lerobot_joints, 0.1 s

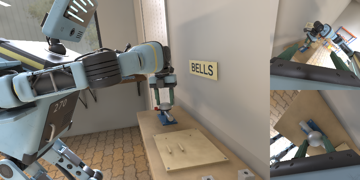R joints 125 4 -91 67 -85 91 -10, 570 17 81, 1 0 -100, 96 -30 1, 50. L joints 20 69 36 137 -60 47 -2, 402 256 267, 51 -84 -18, -76 -55 35, 110. Torso joints 375. Base. Camera 558 -683 315, -16 96 -23, 98 13 -13
{"right_j1.pos": 125.1, "right_j2.pos": 3.8, "right_j3.pos": -91.2, "right_j4.pos": 66.9, "right_j5.pos": -84.8, "right_j6.pos": 91.1, "right_j7.pos": -9.7, "right_grip.pos": 46, "left_j1.pos": 19.9, "left_j2.pos": 68.5, "left_j3.pos": 36.0, "left_j4.pos": 136.6, "left_j5.pos": -60.2, "left_j6.pos": 47.3, "left_j7.pos": -1.7, "left_grip.pos": 100, "t1.pos": 375.0, "forward.pos": 0.0, "left.pos": 0.0, "turn_left.pos": 0.0}

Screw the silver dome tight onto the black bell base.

{"right_j1.pos": 124.9, "right_j2.pos": 4.0, "right_j3.pos": -91.3, "right_j4.pos": 67.1, "right_j5.pos": -84.7, "right_j6.pos": 91.2, "right_j7.pos": -9.4, "right_grip.pos": 44, "left_j1.pos": 20.0, "left_j2.pos": 68.6, "left_j3.pos": 36.0, "left_j4.pos": 136.6, "left_j5.pos": -60.2, "left_j6.pos": 47.2, "left_j7.pos": -1.6, "left_grip.pos": 100, "t1.pos": 374.9, "forward.pos": -0.1, "left.pos": -0.1, "turn_left.pos": 0.0}
